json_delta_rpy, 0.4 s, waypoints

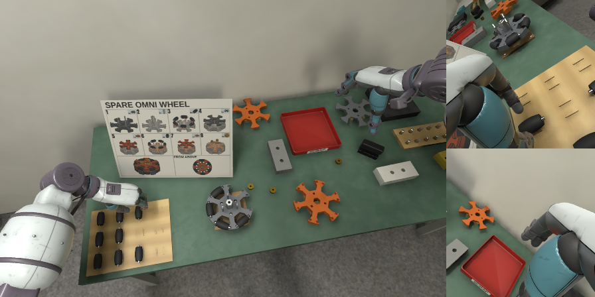R 704 -342 1104, 0 0 -100, 100 0 0, 119, tips 21 -14 152, 30 130 154, 6 130 155. L 774 345 835, 0 0 -100, 20 98 0, 19, tips 21 -30 153, 23 -85 155, 9 -54 93. Base. Camera 397 148 1687, 48 -16 -86, -36 -93 -3

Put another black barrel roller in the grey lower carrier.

{"right": {"position": {"x": 0.3, "y": 0.2, "z": -0.1}}, "left": {"position": {"x": 0.1, "y": -2.6, "z": -24.1}, "rotation": {"roll": 0.0, "pitch": -0.1, "yaw": 0.0}, "grip": 0.04, "thumb": {"thumb_x": 0.1, "thumb_y": -8.4, "thumb_z": 0.0}, "index": {"index_x": 1.8, "index_y": 12.2, "index_z": 0.1}, "middle": {"middle_x": 0.0, "middle_y": -0.1, "middle_z": 0.2}}}
